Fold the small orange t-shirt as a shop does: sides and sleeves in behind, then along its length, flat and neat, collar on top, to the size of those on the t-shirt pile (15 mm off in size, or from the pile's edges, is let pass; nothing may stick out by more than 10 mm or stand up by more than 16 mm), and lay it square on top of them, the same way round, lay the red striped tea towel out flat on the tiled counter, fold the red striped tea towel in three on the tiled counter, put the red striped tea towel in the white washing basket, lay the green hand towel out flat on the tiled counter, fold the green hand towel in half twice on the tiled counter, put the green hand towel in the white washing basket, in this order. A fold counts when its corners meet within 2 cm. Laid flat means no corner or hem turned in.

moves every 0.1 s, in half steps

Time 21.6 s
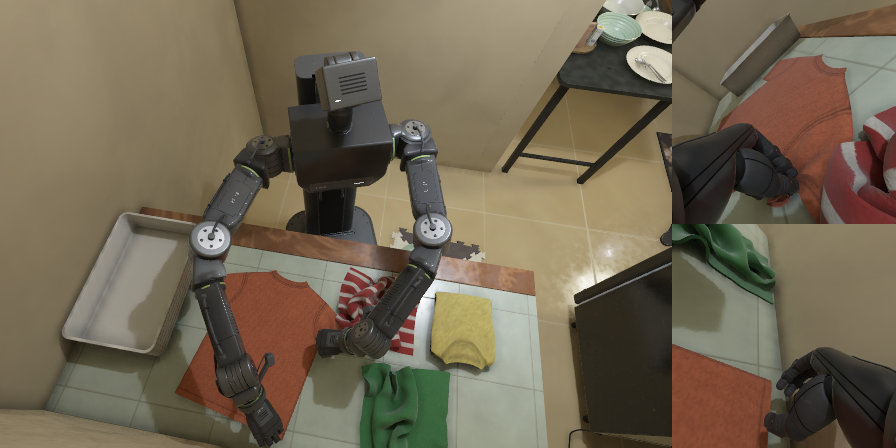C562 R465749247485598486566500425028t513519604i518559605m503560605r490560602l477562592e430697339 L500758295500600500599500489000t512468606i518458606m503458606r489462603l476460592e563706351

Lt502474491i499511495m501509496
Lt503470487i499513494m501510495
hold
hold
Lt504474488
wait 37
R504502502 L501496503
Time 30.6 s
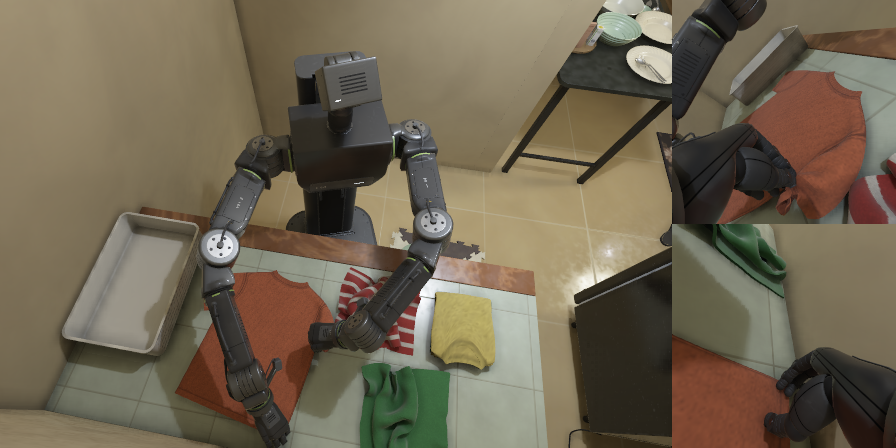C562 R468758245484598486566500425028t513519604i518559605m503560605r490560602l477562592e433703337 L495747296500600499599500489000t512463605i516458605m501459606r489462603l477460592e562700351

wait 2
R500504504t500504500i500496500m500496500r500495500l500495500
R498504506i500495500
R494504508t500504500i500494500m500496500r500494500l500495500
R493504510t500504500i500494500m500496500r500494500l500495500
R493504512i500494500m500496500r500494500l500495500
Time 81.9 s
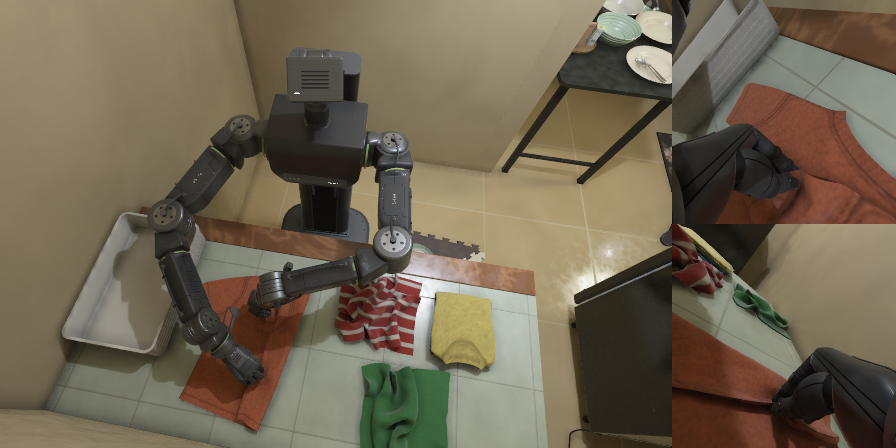C562 R456757276527594478574466442000t510532606i515541605m504542607r490538602l477540591e396716365 L458758320529595490593470480000t513467605i521458605m502460606r489462602l477461592e537702340

R506490501
R508490501
R509494499
R511496500
R511498500
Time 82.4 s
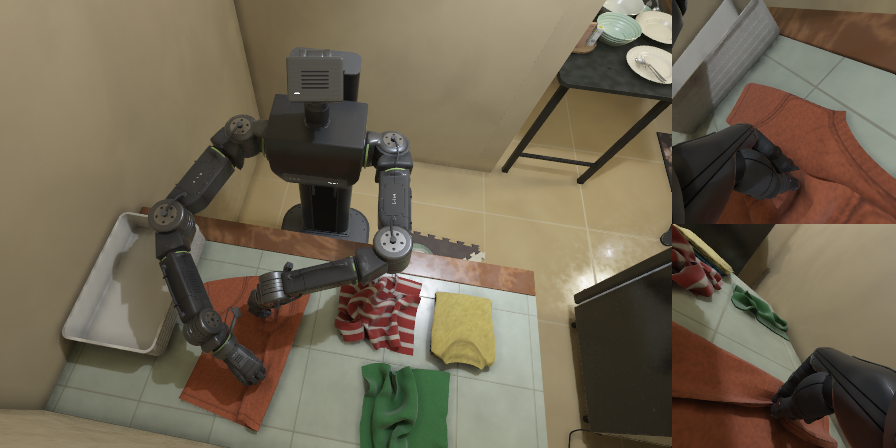C562 R457755276527594478574466442000t510532606i515541605m504542607r490538602l477540591e396715364 L458758320529595490593470480000t513467605i521458605m502460606r489462602l477461592e537702340

R512498498
R512498498
R513498499
R512498498
R509498499
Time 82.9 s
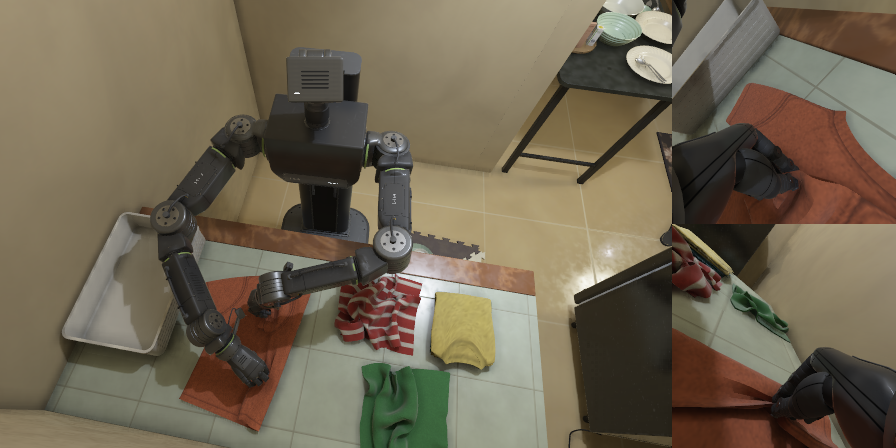C562 R459755275527594479574466442000t510532606i515541605m504542607r490538602l477540591e398715363 L458758320529595490593470480000t513467605i521458605m502460606r489462602l477461592e537702340

R506498501
hold
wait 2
R498500504 L501498503
R494502504
R489502506 L499496502
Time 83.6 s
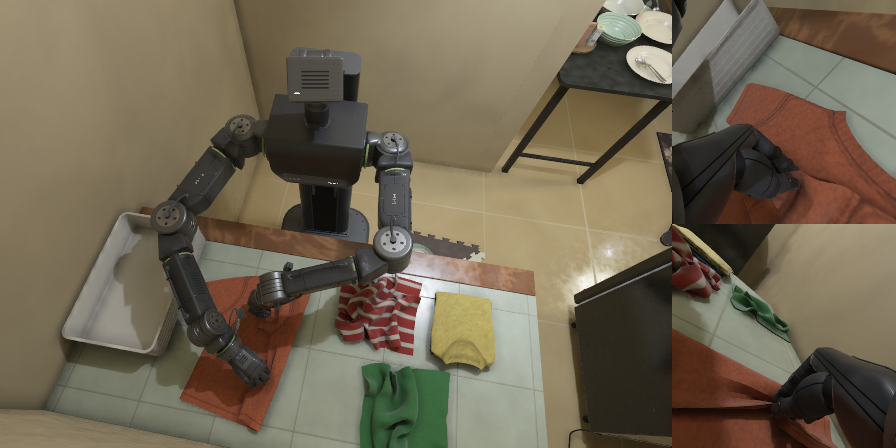C562 R459755275527594478574466442000t510532606i515541605m504542607r490538602l477540591e398715363 L458758320529595490593470480000t513467605i521458605m502460606r489462602l477461592e537702340

R486502507 L498494504
R486502507503500499500 L498494504
R486504507 L498494504
R486504507 L498494504501500498500
R489502506
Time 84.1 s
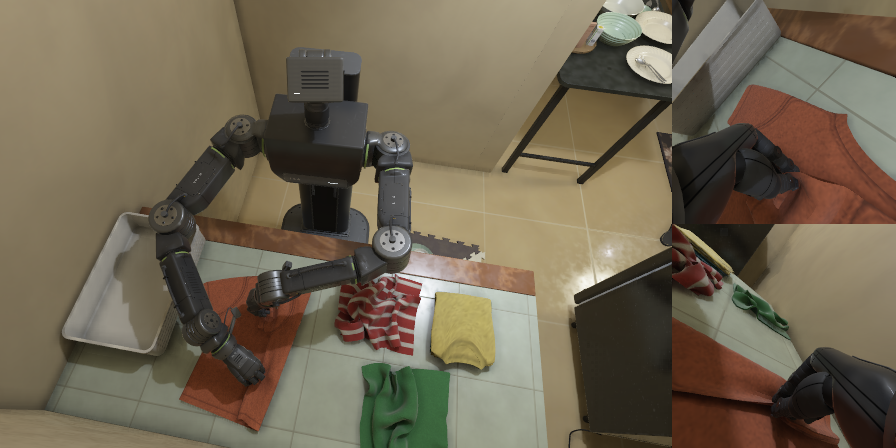C562 R456757276527594480574466442000t510532606i515541605m504542607r490538602l477540591e396716365 L458757320529595490593469480000t513467605i521458605m502460606r489462602l477461592e536702340

R493500506 L501496503
hold
hold
hold
R501498503t504521492m500492496 Lr500499500l499499500
Rt504515495i502494498m500497498r499504501l499504501 L501498503t501487495i496505498m501500499r500494501l498494501
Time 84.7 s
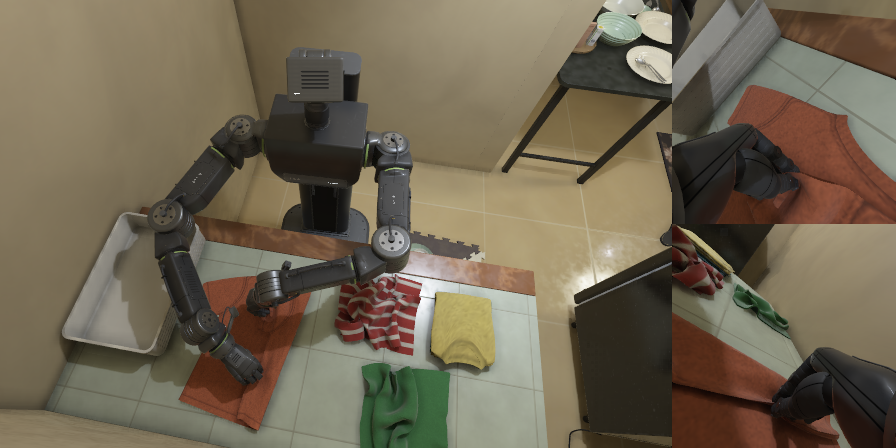C562 R455757276527594480574466442000t510532606i515541605m503541607r490539602l477540591e395717365 L458757320530595491593469480000t513467605i521458605m502460606r489462602l477460592e536702340

R498498504t503501498i503505500m499508499r499510501l498510501 Lt500504499i497492501m500489500r499486501l497483502
R498496506497500501500t503493499i502512501m500510498r500513500l499514501 L498498504499500502500t500515499i499483501m500478501r499479500l499478500
R495496507t502491499i501514500m500512499r500513500l500512500 L498498506t501518500i499482500m501482499r500485500l501485499
R494496508t501491500i500512500 L498498506i499486499r501491499
R492496508i500505500l501505499 L497498507t500506500i499494499m501495499r501495500l502496499
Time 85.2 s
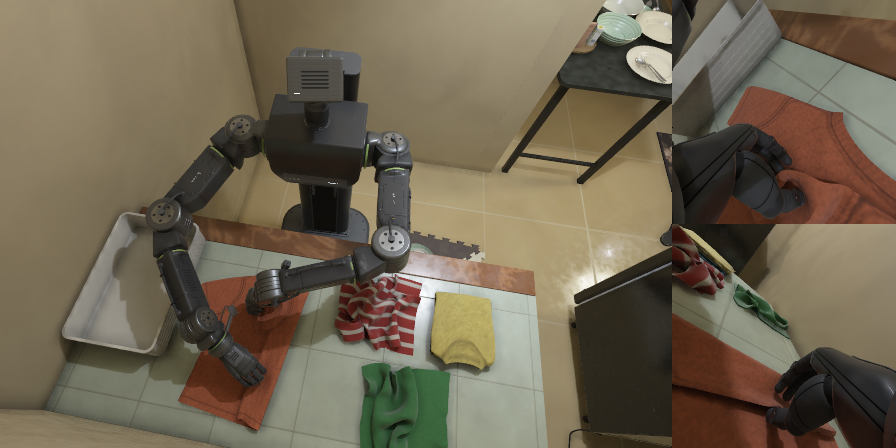C562 R454756277527594479574466442019t513523605i518556605m503555605r489555602l476555592e394716366 L457756321529595490593469480031t513483605i517439606m504440605r489441602l476439592e536702340

R492496509t500499500r500502500 L495498507t500501500m500496500
R489496511 L492496508m500497500
R488496512 L490496509i500501500r500499500
R483496514 L485496511
R480496515 L482496512m500501500
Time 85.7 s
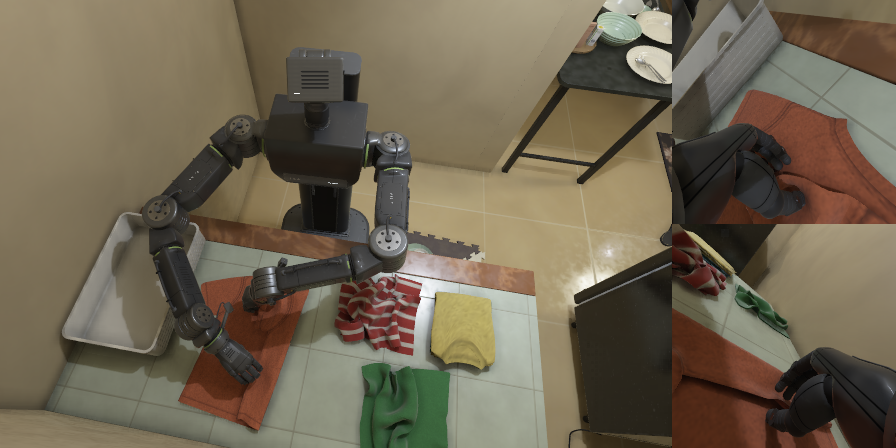C562 R451756279527594478574466442020t513523605i518556605m503555605r489556602l477558591e391716368 L454756322529595490593469480033t513483605i517439605m504436605r489438602l477436592e534701340

R475494518 L478496515m500502500
R472492519e481494514 L477496514
R467488516503502503500 L477494514
R465482515506502507500 L477494514
R460468513507504509500 L477492514
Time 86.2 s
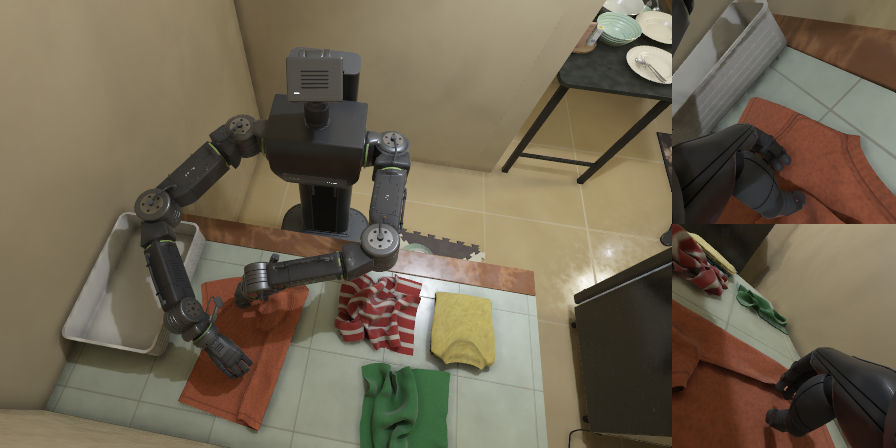C562 R444754282525595480574468441020t513523605i518556605m503555605r489556602l477558591e387714371 L449755325529595491593469480032t513483605i517439605m504438605r489438602l477436592e530701341

R455456513510502513500 L477488512
R450442511512504514500 L478486510
R445434511512504514500 L479484513
R443430511509504515500 L480484511499498502500
R442430512508504517500e493450510 L478484510498496504500
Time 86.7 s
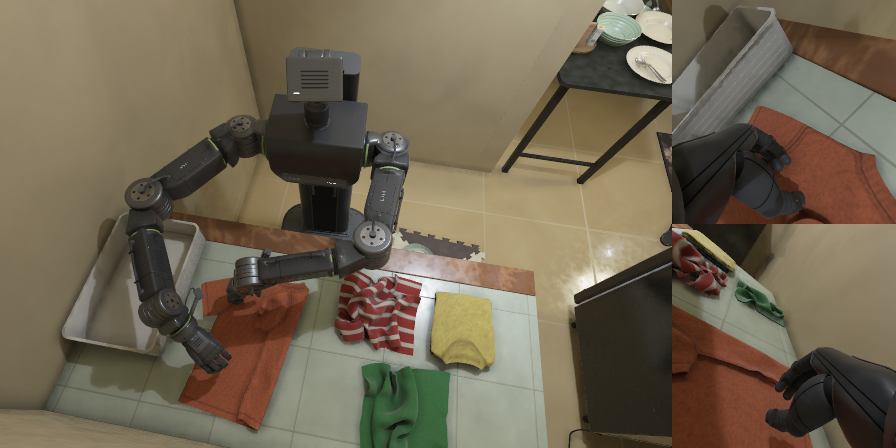C562 R432742284515598486575480437020t513523605i518556605m503555605r489556602l477558591e384706374 L444752327529595491593470481032t513483605i517439605m504438605r489438602l477436592e525700342

R442432514503504519500 L478484510499492508500e486492503
R443432517499504522500 L478486510500488511500e495492502
R442432519497506523500 L481484509501486513500
R442432519495506522500 L481486509501486513500
R441434516496506520500 L482484507501486513500
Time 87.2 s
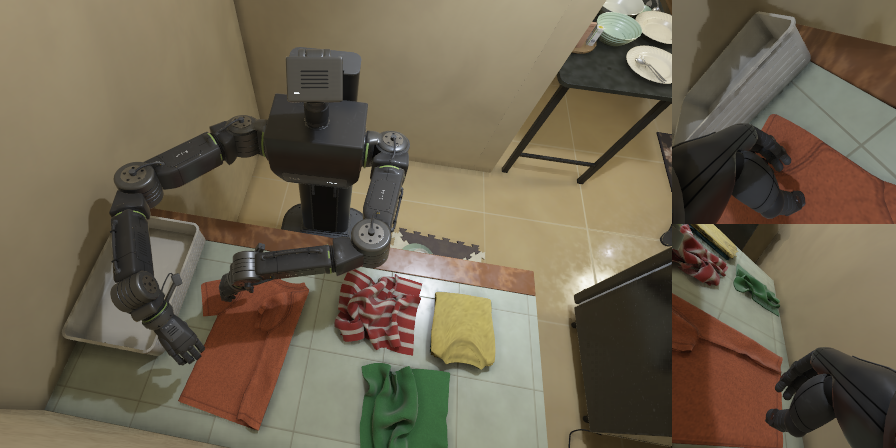C562 R418728287500599485575490434020t513523605i518556605m503555605r489556602l477558591e380696378 L439750328522597493597477489032t513483605i517439605m504438605r489438602l477436592e524698342

R441434516496504520500 L482486507501486513500
R443436517497504518500 L482486507502488512500
R447436517497504518500 L484486506500488511500
R450440516497504516500 L484488506500488511500
R454446515497504516500 L487488505501490509500
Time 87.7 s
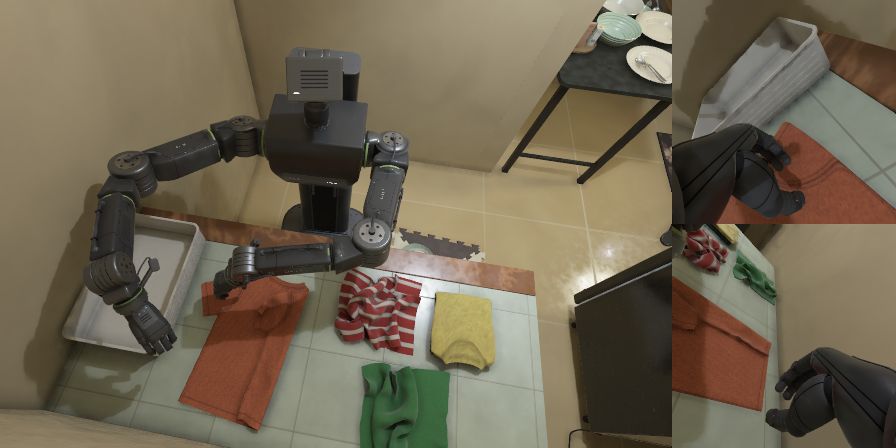C562 R407716290488598482574497432020t513523605i518556605m503555605r489556602l477558591e378690382 L435747329516599495599484497032t513483605i517439605m504438605r489438602l477436592e524698342

R469464511 L491492505
R486480507
L501498503499498502500
hold
hold
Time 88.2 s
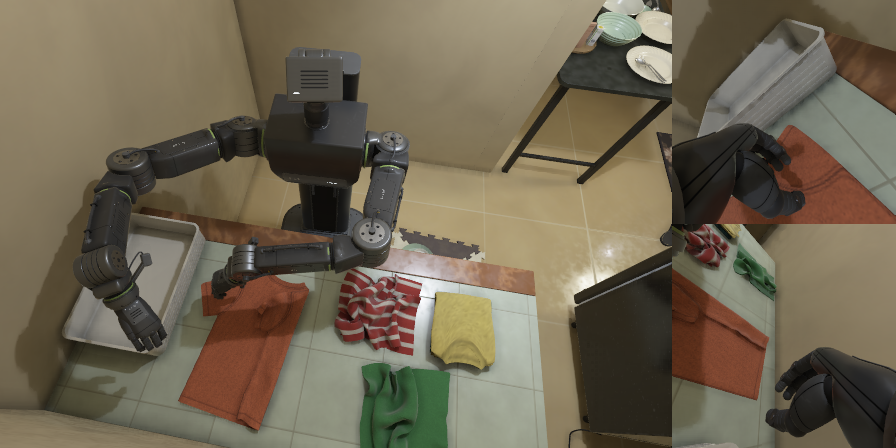C562 R402711291483597482573500432020t513523605i518556605m503555605r489556602l477558591e378688384 L433746330513599495599487500032t513483605i517439605m504438605r489438602l477436592e524698342

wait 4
R504498502
hold
hold
hold
L509498495502504505500
L515496489502510510500
L522496483503514512500
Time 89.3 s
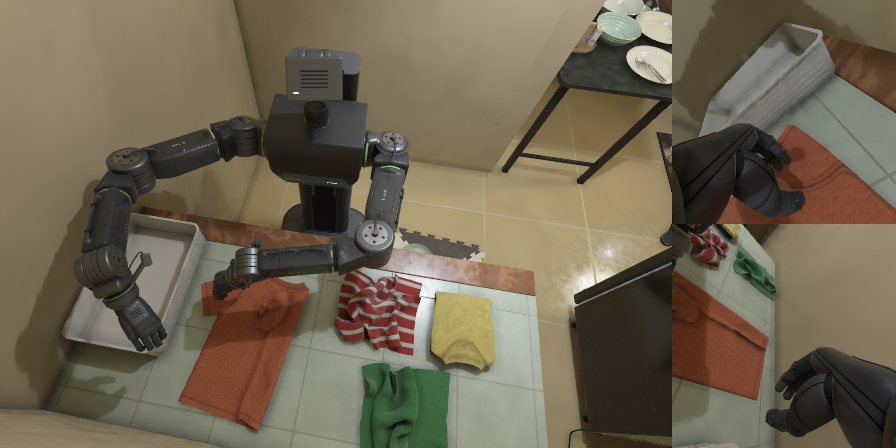C562 R403711291483597482573500432020t513523605i518556605m503555605r489556602l477558591e378688383 L435746328510599496599490497032t513483605i517439605m504438605r489438602l477436592e526699342

L525494482505516513500
L526496481504516515500
L526494481506516516500
L528496481506516518500
L528496480506518518500
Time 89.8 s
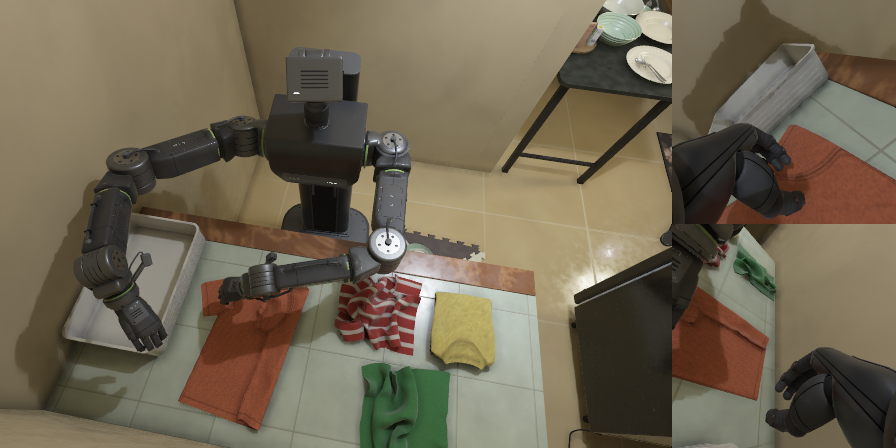C562 R403711291483597482573500432020t513523605i518556605m503555605r489556602l477558591e378688383 L439745324498600499599501485032t513483605i517439605m504438605r489438602l477436592e533705340

L528498480506520518500
L529500478507520518500
L529498478507520520500
L531498478507520520500
L531500478506522522500
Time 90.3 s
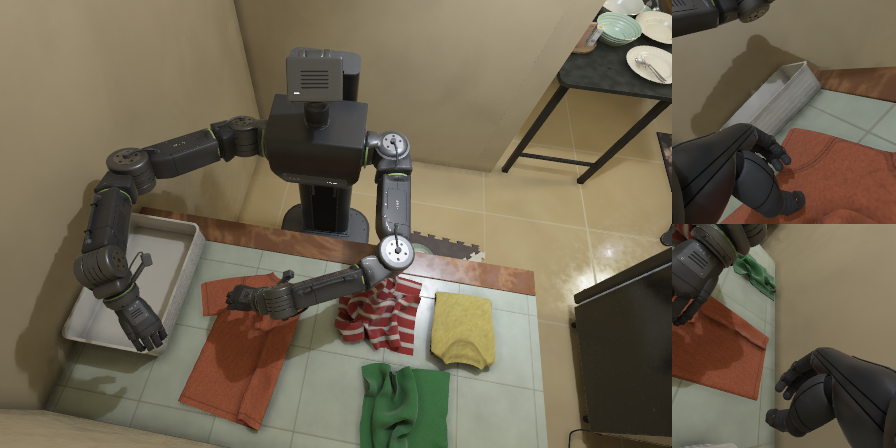C562 R403711291483597482573500432020t513523605i518556605m503555605r489556602l477558591e378688383 L445745319485599505594516471032t513483605i517439605m504438605r489438602l477436592e539713340

L531502478507522520500
L531504478507522520500
L531508478507520518500e498526504
L531520478507520518500e496526505
L530528480508518517500e492520503
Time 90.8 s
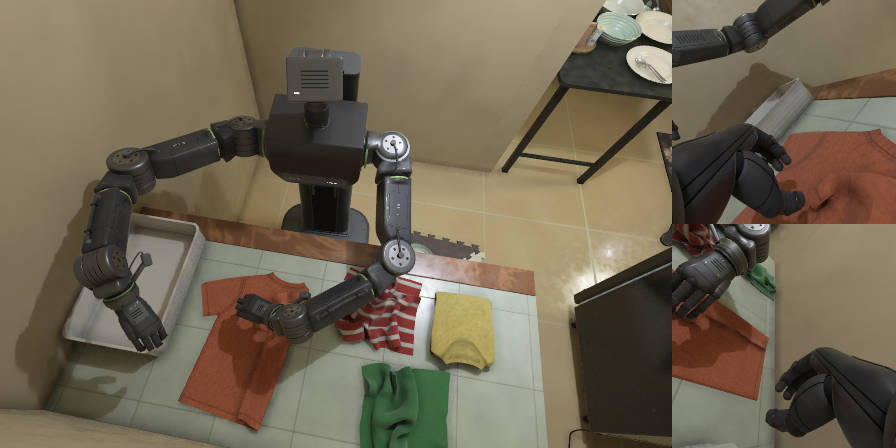C562 R403711291483597482573500432020t513523605i518556605m503555605r489556602l477558591e378688384 L450747315473595513586530459032t513483605i517439605m504438605r489438602l477436592e540719341

L523532486507516514500e488518503
L515532491506512511500e485516504
L507528499e486514503
L502522501e488508502
L496514505
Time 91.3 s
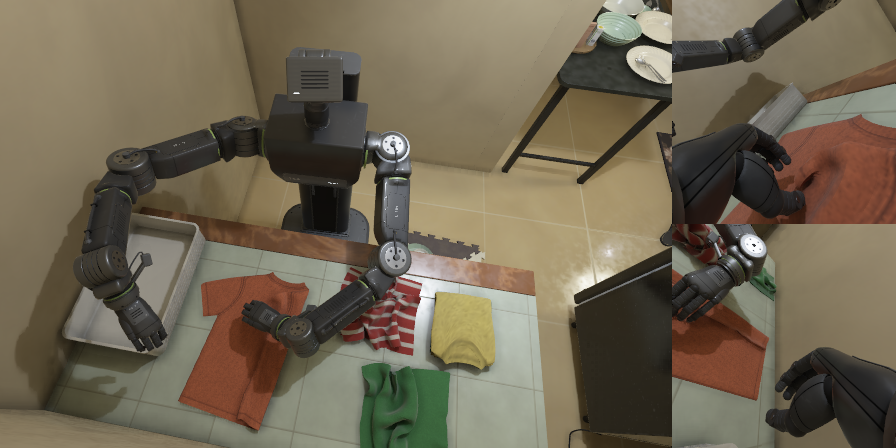C562 R403711291483597482573500432020t513523605i518556605m503555605r489556602l477558591e378688384 L452753313467593519580538454032t513483605i517439605m504438605r489438602l477436592e539723341

L492508508
L487504514
L485500520
L481500524
L477500527
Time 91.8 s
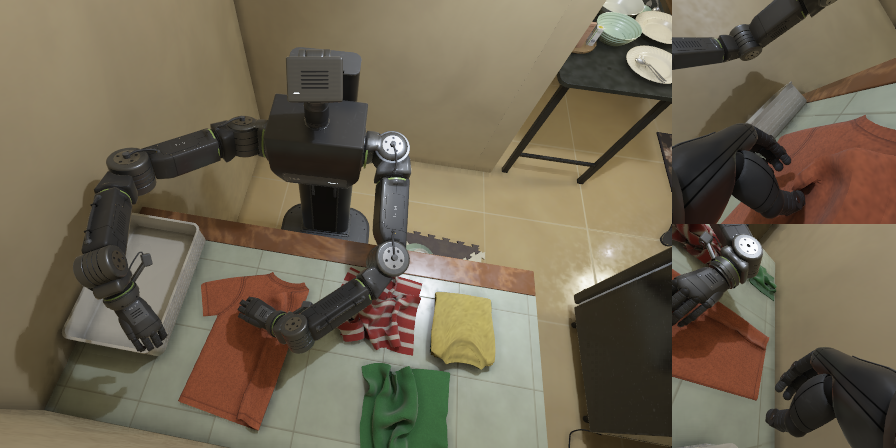C562 R403711291483597482573500432020t513523605i518556605m503555605r489556602l477558591e378688384 L449754316468593519580538454032t513483605i517439605m504438605r489438602l477436592e538724341

L474500530
L471498531
L472498529
L472498529
L473498528500498500500
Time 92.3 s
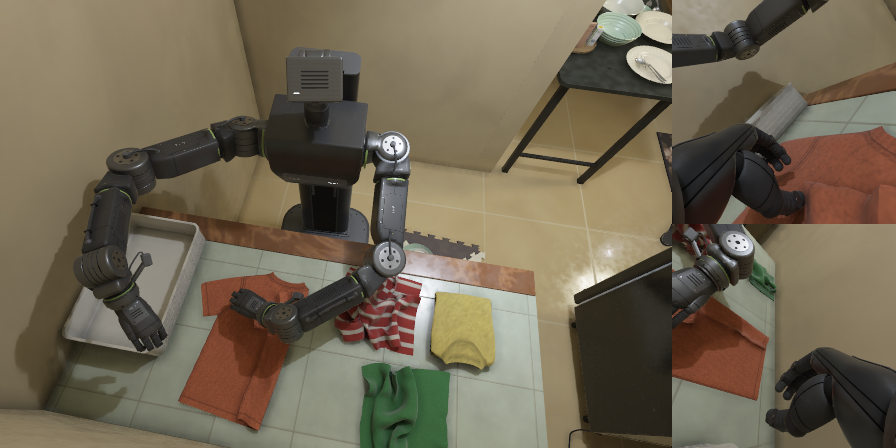C562 R403711291483597482573500432020t513523605i518556605m503555605r489556602l477558591e378688383 L442754322468593519580538454032t513483605i517439605m504438605r489438602l477436592e535724342

L474498526499494497500
L475496524496486494500
L473492521496480489500
L473486521495476487500
L474482519495474487500
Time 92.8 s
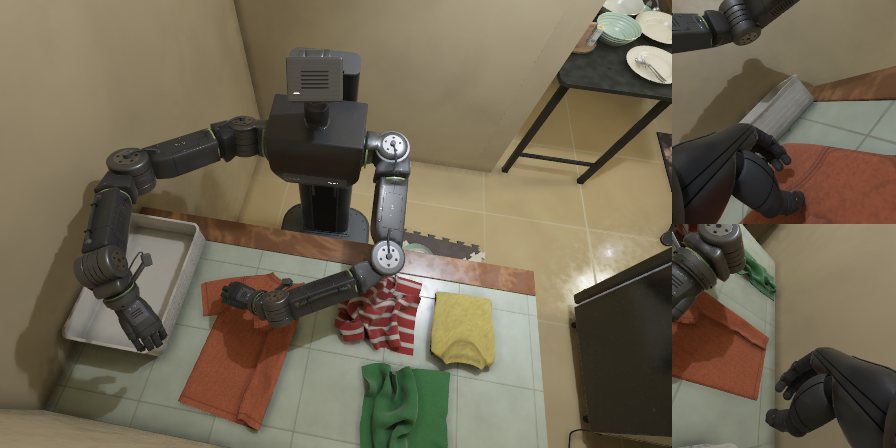C562 R403711291483597482573500432020t513523605i518556605m503555605r489556602l477558591e378688383 L436753326472595513588531463032t513483605i517439605m504438605r489438602l477436592e535722341

L474480519495472487500
L477480518497474488500
L477480518496476489500
L478480517496478489500
L478478517496478489500
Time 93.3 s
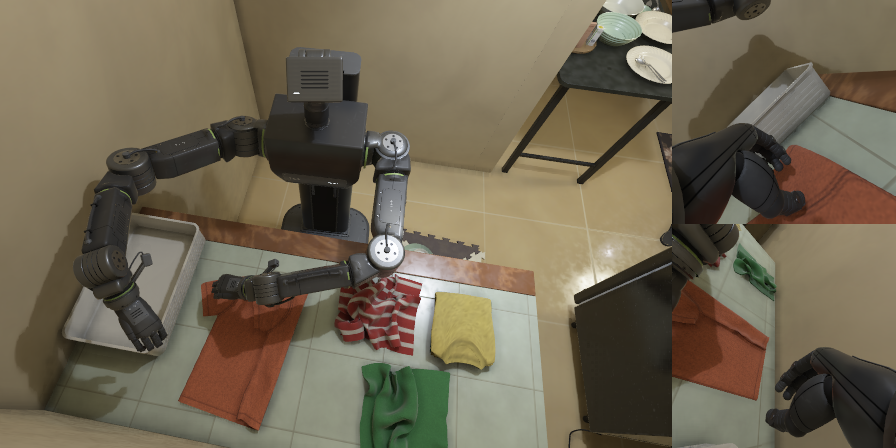C562 R403711291483597482573500432020t513523605i518556605m503555605r489556602l477558591e378688383 L431750329479598506595521479032t513483605i517439605m504438605r489438602l477436592e534713340

L478480515496480489500
hold
L493492506
hold
hold
hold
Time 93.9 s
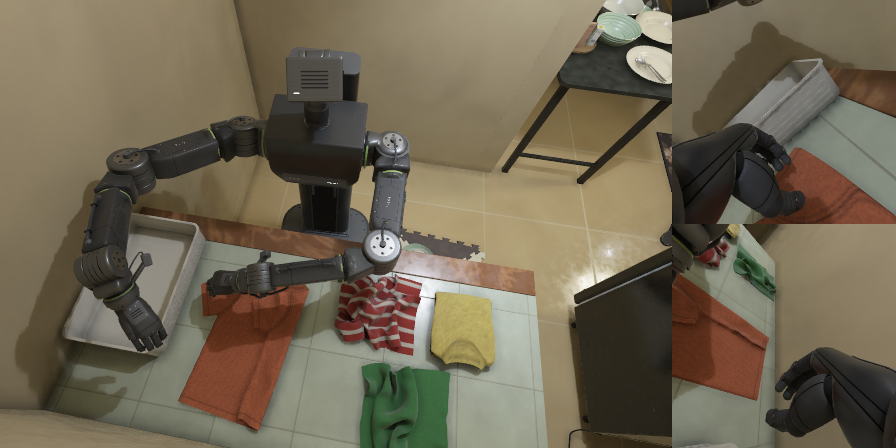C562 R403711291483597482573500432020t513523605i518556605m503555605r489556602l477558591e378688383 L429748330483598503597517486032t513483605i517439605m504438605r489438602l477436592e531708340

hold
L500498504501494498500
L498498504499490497500
L493498506500486496500
L489500506499482493500
L484500506499480491500
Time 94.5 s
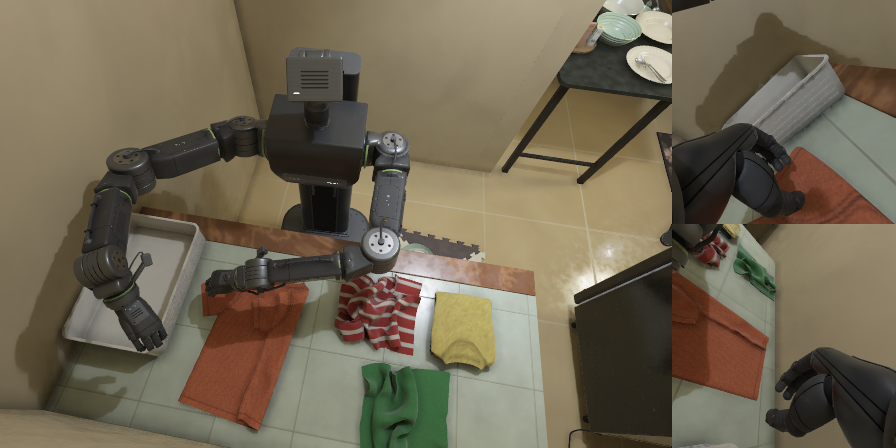C562 R403711291483597482573500432020t513523605i518556605m503555605r489556602l477558591e378688383 L427748331485599502599515493032t513483605i517439605m504438605r489438602l477436592e530705341

L482500507499478491500
L479502508499478491500
L476504509499478491500
L475506509499476491500e463492510
L472506510499476491500e459506511
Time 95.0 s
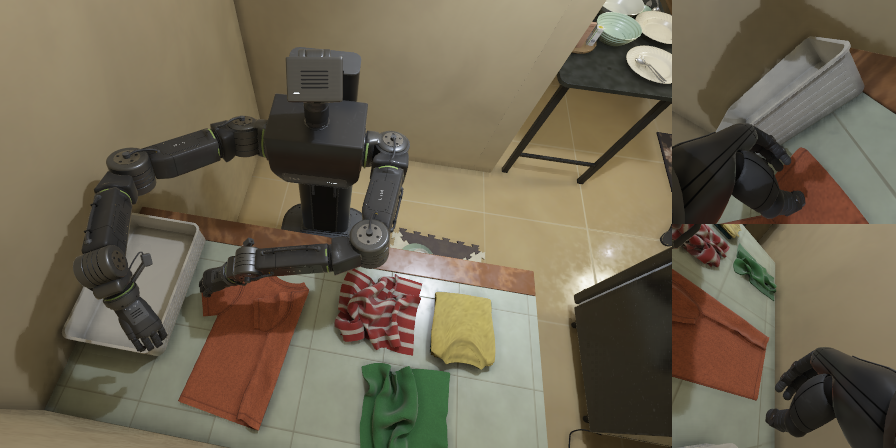C562 R403711291483597482573500432020t513523605i518556605m503555605r489556602l477558591e378688383 L423749332492600500599508509032t513483605i517439605m504438605r489438602l477436592e523699342

L469508511501476494500e459516511
L470508509499478493500e456520512
L470514509500484496500e460530511
L470518509500490496500e462540512
L470526509499494497500e463550515
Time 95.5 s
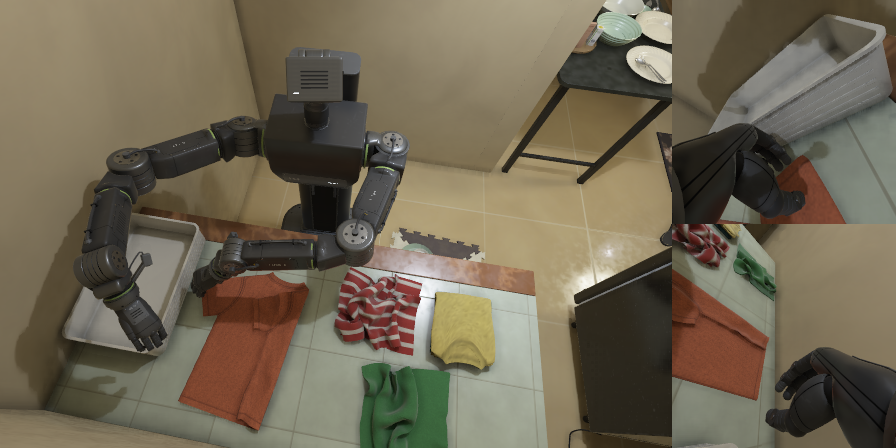C562 R403711291483597482573500432020t513523605i518556605m503555605r489556602l477558591e378688383 L416752334497600500597503523032t513483605i517439605m504438605r489438602l477436592e515704345

L473526508
L482520507
L491510505
L499502502499500502500
hold
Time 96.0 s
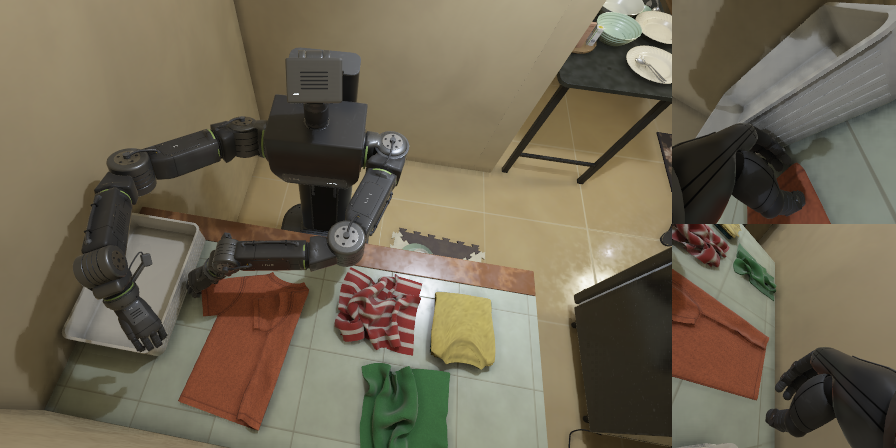C562 R403711291483597482573500432020t513523605i518556605m503555605r489556602l477558591e378688383 L412755334498600499597502524032t513483605i517439605m504438605r489438602l477436592e510709346

hold
hold
L504500502
L508502501
L509506499
L509508499
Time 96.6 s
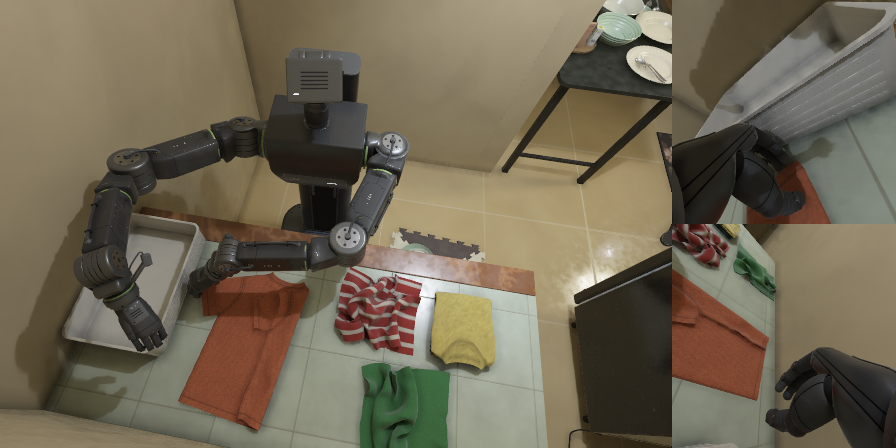C562 R403711291483597482573500432020t513523605i518556605m503555605r489556602l477558591e378688383 L413756334497600499597503524032t513483605i517439605m504438605r489438602l477436592e511709346

L509508499
L506508501
L504508502
L504508502
L504510502
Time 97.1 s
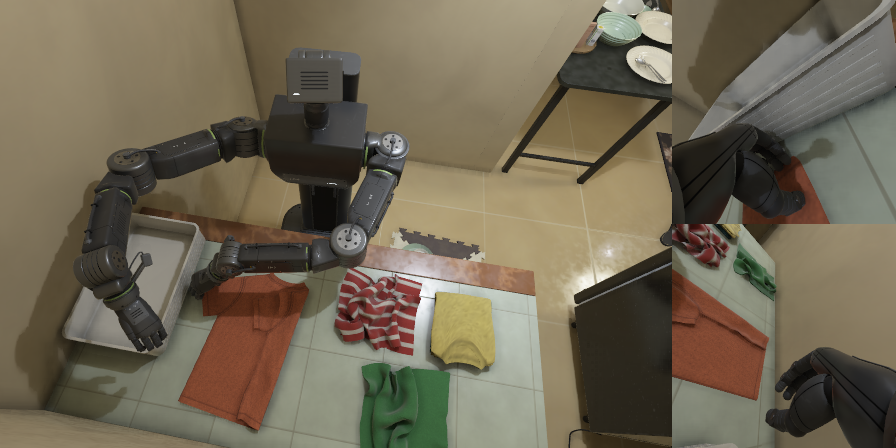C562 R403711291483597482573500432020t513523605i518556605m503555605r489556602l477558591e378688383 L413758334497600499597503524032t513483605i517439605m504438605r489438602l477436592e512711346

L504510502
L502498501
L502498501
Li500499500
hold
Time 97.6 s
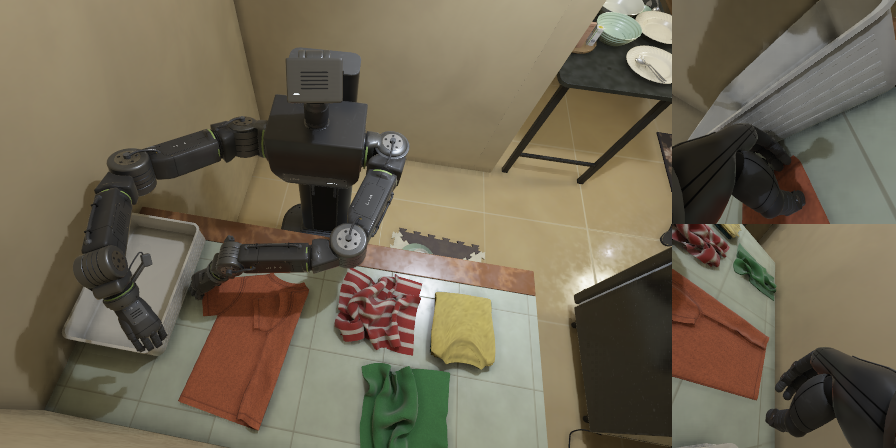C562 R403711291483597482573500432020t513523605i518556605m503555605r489556602l477558591e378688383 L413758334498600499597503524032t513483605i517438605m504438605r489438602l477436592e512711346

hold
hold
Lt500501500
L501500503
L501502503
hold
L504504502
hold
hold
Li500501500
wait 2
Li501500500
Lt500499500i501503500m500502500r500503500l500502500
L506504502t500496500i500505500m500504500r500505500l500505500
L507504503i500505500m500504500r500505500
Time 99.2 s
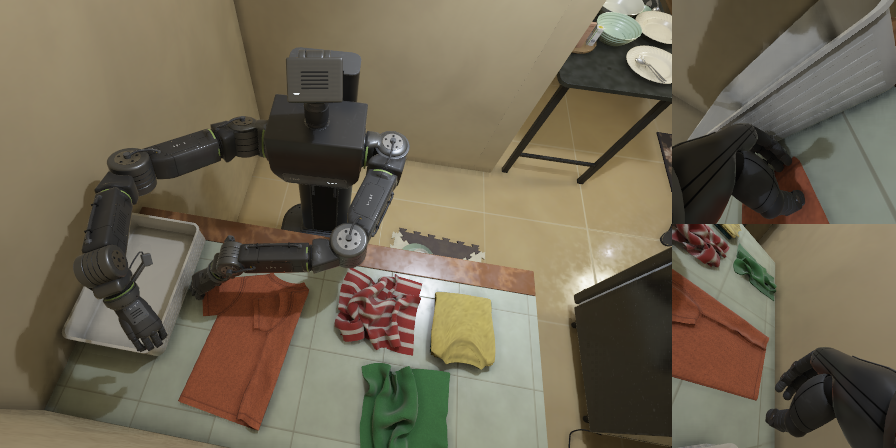C562 R403711291483597482573500432020t513523605i518556605m503555605r489556602l477558591e378688383 L413758334498600499597503524029t513482604i518441605m504440605r489440602l477438592e512711346

L509504504t500496500i500506500m500504500r500505500l500505500
L509504504t500496500i500506500m500504500r500505500l500505500
L511504505t500496500i500506500m500504500r500506500l500505500
L512504503t500496500i500506500m500504500r500506500l500505500
L514504504t501496500i500506499m500504500r500506500l500505500
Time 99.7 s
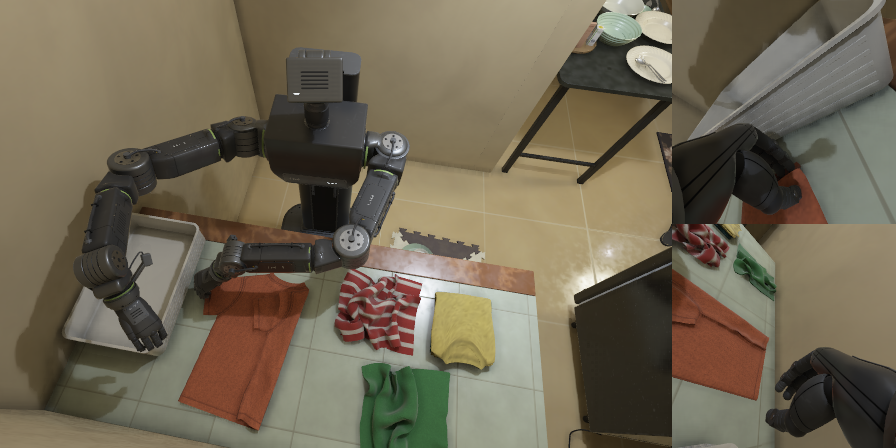C562 R403711291483597482573500432020t513523605i518556605m503555605r489556602l477558591e378688383 L415758334497600499597503524015t512476604i518449606m504447605r489449602l477446592e514711345

L514504504t501496500i500506499m500504500r500506500l500505500
L514504504t500497500i500505500m500504500r500506500l500505500
L512504503t500497500i500504500m500504500r500506500l500505500
L509504504t500497501i500505500m500504501r500506500l500505500
Li500505499m500504500r500506499l500505500
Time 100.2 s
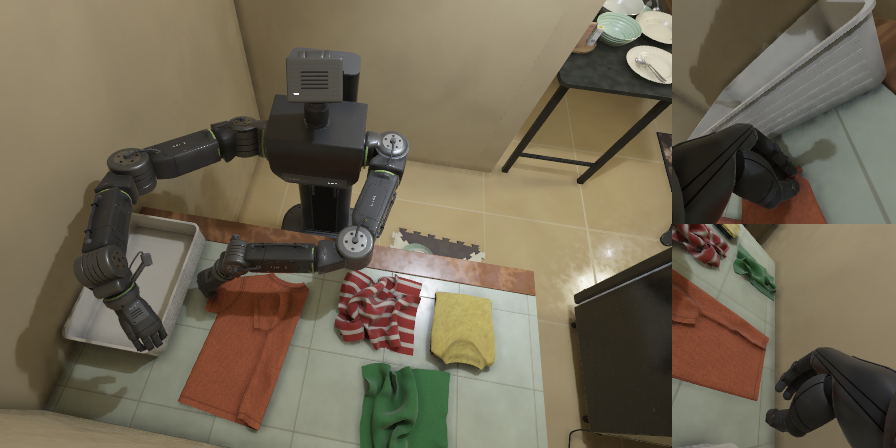C562 R403711291483597482573500432020t513523605i518556605m503555605r489556602l477558591e378688383 L417758335497600499597503524003t512471604i518456606m504453605r489458603l476454592e516711344

Lt500495500i500506498m500505500l500505500
Lt500494500m500505500l501504500
Lt500498500i499501500m500505500
Lt500496499m500503499
Lt501487496i498506498m500504498l500501500
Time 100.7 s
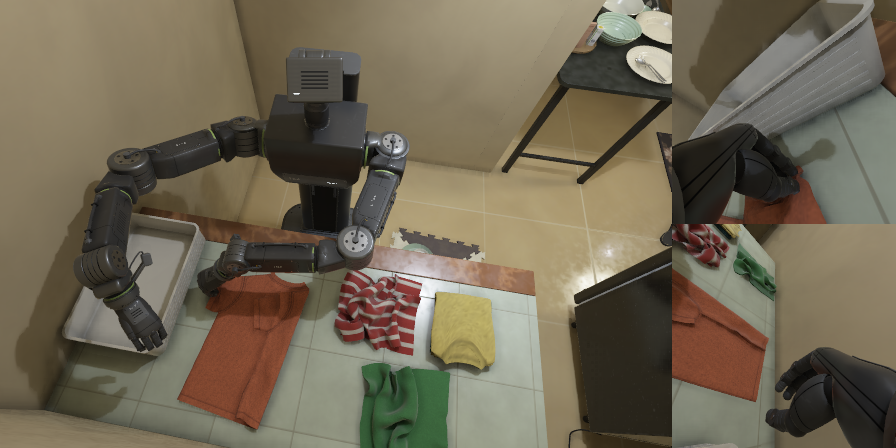C562 R403711291483597482573500432020t513523605i518556605m503555605r489556602l477558591e378688383 L417758335497600499597503524001t512470606i518456606m504456606r489462602l477460592e516711344

Lt502478492i499511496m500506497
Lt503472488i499514494m500508496
hold
Li499514494
hold
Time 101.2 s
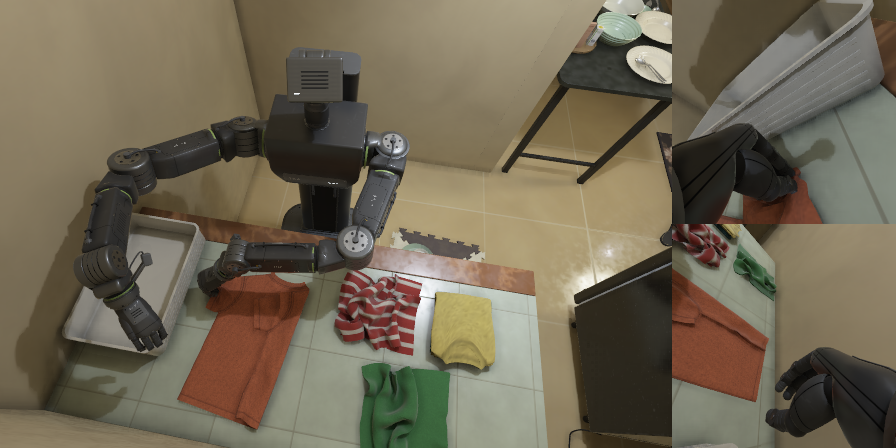C562 R403711291483597482573500432020t513523605i518556605m503555605r489556602l477558591e378688383 L417758335497600499597503524000t511468605i516457606m502457606r489462602l477460592e516711344

hold
hold
L506492501503504499500
L512478498503506499500
L519466497502510496500
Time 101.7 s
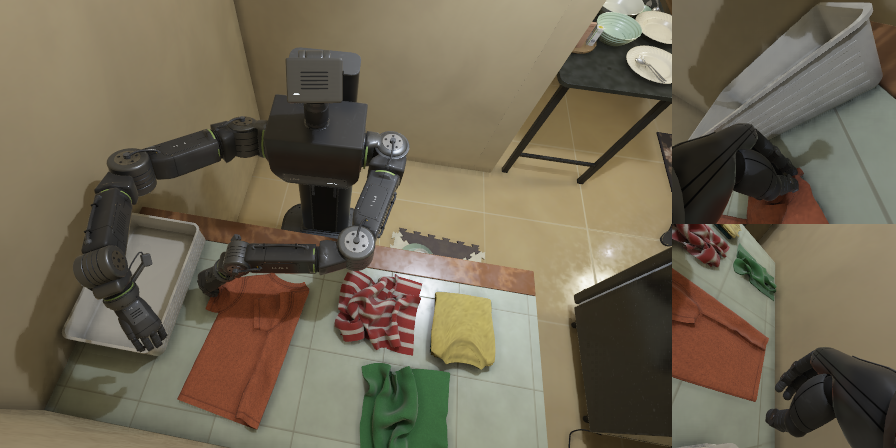C562 R403712291483597482573500432020t513523605i518556605m503555605r489556602l477558591e378688383 L418757334498600500598502522000t512468605i518457606m502458605r489462602l477460592e516710344

L523456497502512496500
L530454496501514498500
L534452493501516498500
L541452491500518500500
L546454489500518500500
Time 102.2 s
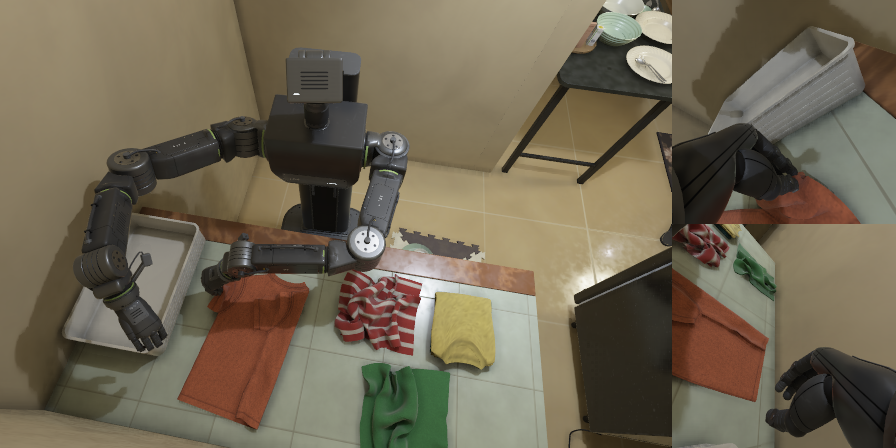C562 R403711291483597482573500432020t513523605i518556605m503555605r489556602l477558591e378688383 L424747333500600501599500511000t512468605i518457606m502458605r489462602l477460592e521707342

L551460487499518502500
L554468486501518503500
L554474486503518508500
L554480486503518512500e556512491
L554484486503516514500e555518493
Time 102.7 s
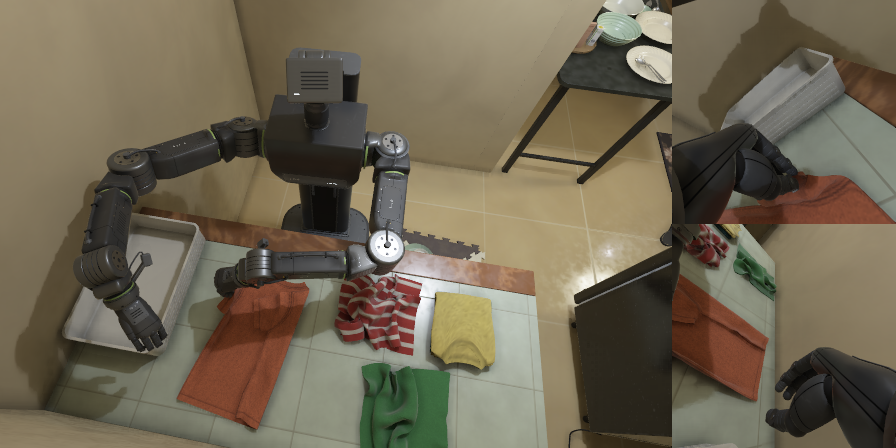C562 R403711291483597482573500432020t513523605i518556605m503555605r489556602l477558591e378688383 L435741329494600502600506498000t512468605i518457606m502458605r489462602l477460592e532708340

L552486485503514512500e552520496
L549490486503514512500e545522497
L544494488504512511500m502506497
L529498493503508508500
hold
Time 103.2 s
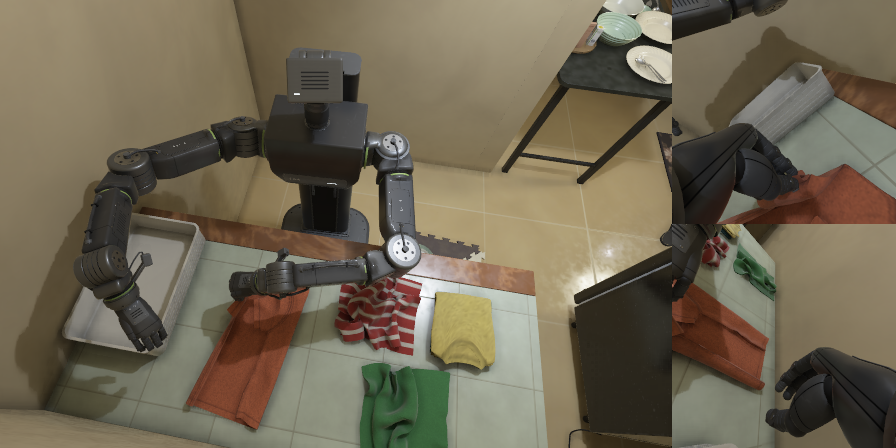C562 R403711291483597482573500432020t513523605i518556605m503555605r489556602l477558591e378688383 L443740327487599505599514490000t513468605i518457606m503458605r489462602l477460592e542711340

hold
hold
hold
hold
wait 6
L513498499501502503500
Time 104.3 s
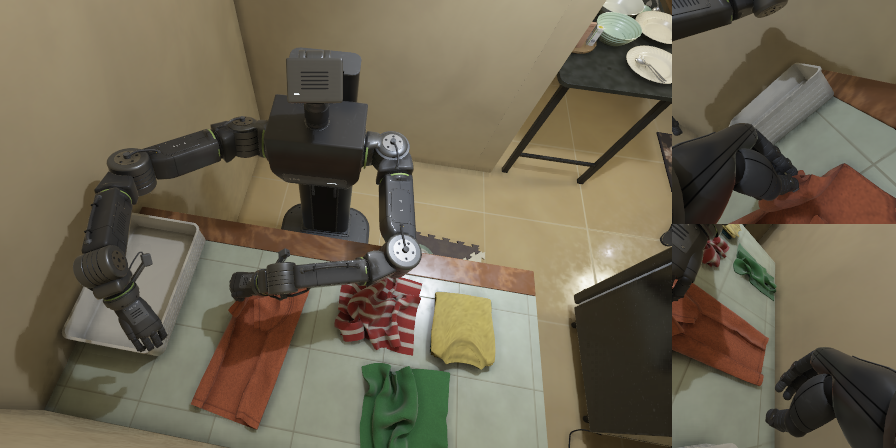C562 R403711291483597482573500432020t513523605i518556605m503555605r489556602l477558591e378688383 L443740327487599505599514490000t513468605i518457606m503458605r489462602l477460592e543712340

L523500497499506506500
L531504494501508509500
L536508492502510512500
L539510491502512512500
L541514491501512513500
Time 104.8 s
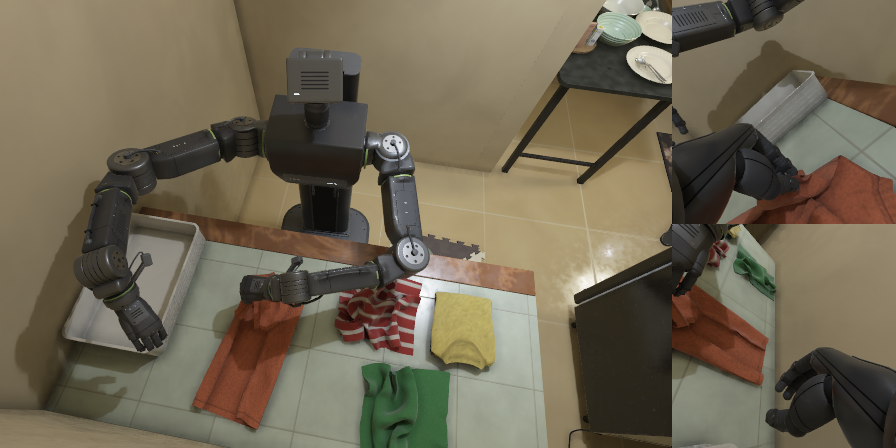C562 R403711291483597482573500432020t513523605i518556605m503555605r489556602l477558591e378688383 L450741325480598507596521483000t513468605i518457606m503458605r489462602l477460592e548716340

L541518491501512513500
L539522491501510513500
L537526490501510513500
L534528491503510514500
L532530492502508512500
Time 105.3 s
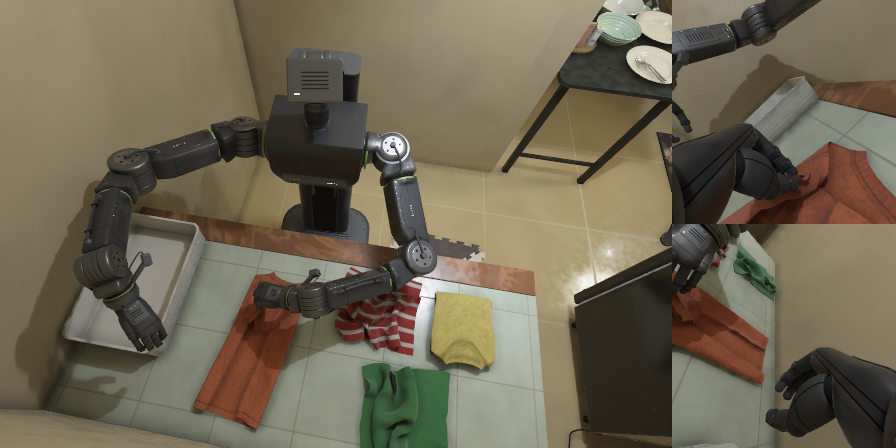C562 R403711291483597482573500432020t513523605i518556605m503555605r489556602l477558591e378688383 L457746323471595509592531476000t513468605i518457606m503458605r489462602l477460592e555724343

L527528494502506510500
L519520497501504507500i498515493
hold
hold
hold
hold
